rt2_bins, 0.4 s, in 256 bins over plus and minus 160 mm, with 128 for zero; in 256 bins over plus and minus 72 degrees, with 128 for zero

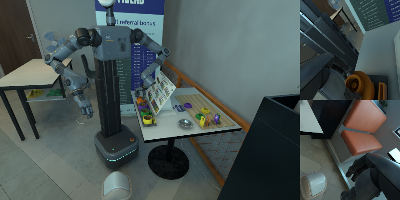R 374 -369 914, -1 -2 -100, 100 9 -1, 34, tips 17 22 123, 26 72 125, 6 72 124, -13 40 67. L 238 155 824, -1 -1 -100, 97 26 -1, 38, tips 20 -16 123, 26 -73 125, 6 -70 124, -13 -41 57. Base. Camera 1244 -603 1484, -66 58 -48, 64 77 5

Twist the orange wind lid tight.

0 128 128 128 128 128 128 163 128 128 128 128 128 128 128 128 128 128 128 128 128 128 127 128 127 96 193 128 128 128 128 128 128 128 128 128 128 127 127 128 128 128
